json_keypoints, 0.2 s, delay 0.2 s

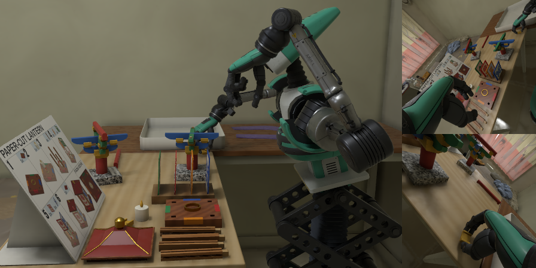R 417 -326 30, 1 0 -100, 94 35 1, 21, tips 15 28 124, 24 63 125, 7 65 125, -10 40 58, -21 40 53. L 300 372 335, 0 -1 -100, -87 50 0, 30, tips 15 -24 124, 23 -69 126, 6 -69 125, -10 -40 66, -21 -39 60. Base. Camera 392 1473 498, 2 -98 -22, -100 -2 0
{"right": {"points": [415.8, -325.8, 149.9, 397.1, -333.1, 29.8, 436.0, -318.7, 30.1], "thumb": [15.1, 27.7, 124.4], "index": [24.0, 63.4, 125.4], "middle": [6.6, 64.9, 125.4], "ring": [-9.7, 39.8, 58.4], "little": [-21.4, 40.0, 53.1]}, "left": {"points": [300.6, 372.4, 455.3, 278.4, 384.2, 335.4, 321.7, 359.3, 335.3], "thumb": [15.0, -24.1, 124.5], "index": [23.5, -69.2, 125.7], "middle": [5.9, -68.9, 125.0], "ring": [-10.0, -40.3, 65.8], "little": [-21.4, -39.1, 59.5]}, "base": [0.0, 0.0, 0.000]}

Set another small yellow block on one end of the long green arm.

{"right": {"points": [418.7, -305.0, 225.5, 406.9, -308.6, 105.4, 432.6, -301.5, 105.6], "thumb": [16.1, 41.2, 121.1], "index": [22.9, 56.0, 123.4], "middle": [6.2, 58.5, 123.2], "ring": [-9.8, 40.8, 56.7], "little": [-21.4, 41.2, 51.4]}, "left": {"points": [300.5, 372.4, 455.3, 278.4, 384.2, 335.4, 321.6, 359.5, 335.3], "thumb": [15.0, -24.3, 124.5], "ring": [-10.3, -39.8, 65.0], "little": [-21.1, -39.2, 59.2]}, "base": [0.1, 0.0, 0.000]}
